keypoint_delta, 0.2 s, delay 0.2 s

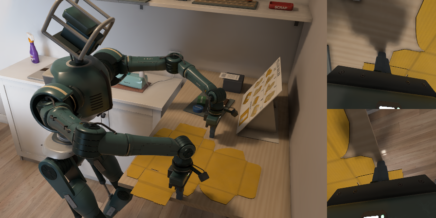R 79 799 759, -1 100 -4, -40 -4 -91, 0. L 247 799 1135, 1 100 3, -40 3 -92, 0. Base. Camera 1726, 1 51 86, 100 -3 0

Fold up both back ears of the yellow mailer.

R512501512500500501500500501 L491501479498500501498500501 B500500500
